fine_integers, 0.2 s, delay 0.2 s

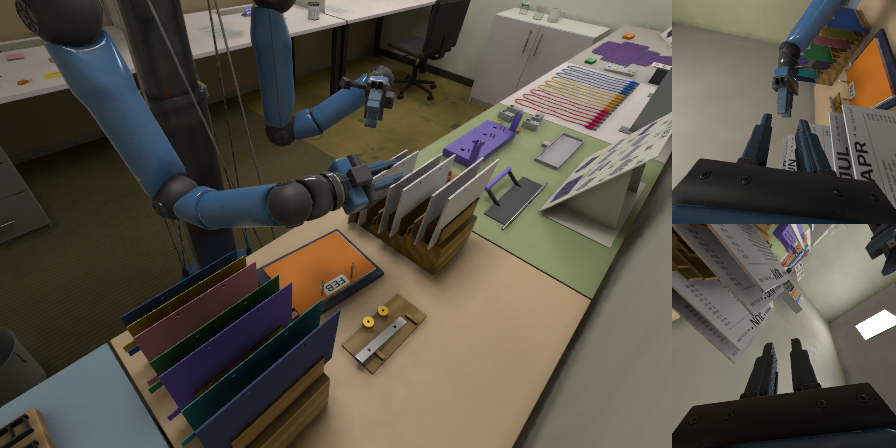R 545 131 259, 19 98 -5, -83 19 52, 21. L 374 263 271, 58 -82 0, 0 0 -100, 32. Base. Camera 869 -364 656, -50 53 -68, 70 72 5
54499,13148,25857,-7391,16792,14350,2050,37427,26310,27060,-5909,18662,-18695,3178,0,0,0

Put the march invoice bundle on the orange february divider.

60353,13296,25429,-10845,15673,12908,2050,37431,26319,27058,-5903,18664,-18700,3178,5,11,1
